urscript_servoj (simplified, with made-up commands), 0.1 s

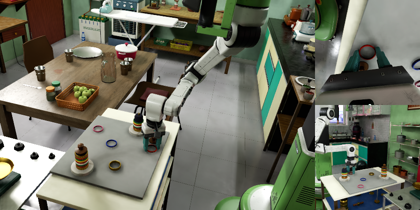R joints 56 46 -134 126 32 -90 140, 584 124 26, 0 0 -100, 79 61 0, 48. Torso joints 519. Base. Camera 335 1036 817, 22 -83 -52, -95 -30 8
servoj([0.9854, 0.8040, -2.3311, 2.1942, 0.5517, -1.5784, 2.4422])
rq_move(125)
set_torso([0.519])
set_base([0.000, 0.000, 0.0000])

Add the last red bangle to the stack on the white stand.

servoj([0.9846, 0.8051, -2.3264, 2.2031, 0.5551, -1.5870, 2.4444])
rq_move(136)
